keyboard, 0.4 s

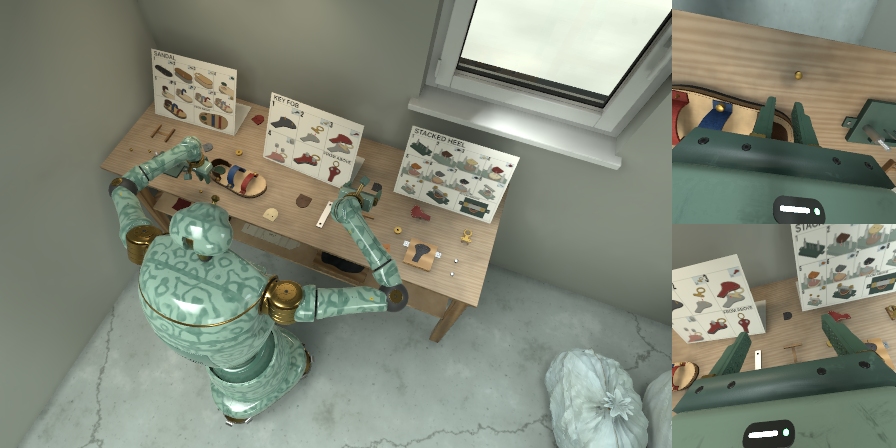R 86 1260 828, 31 58 76, 93 -1 -38, 99. L -567 1525 1055, -1 100 -1, -89 -1 45, 24. Base. Camera 1589, -1 88 48, 100 1 0

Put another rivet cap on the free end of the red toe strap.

L> a19 s10 q1
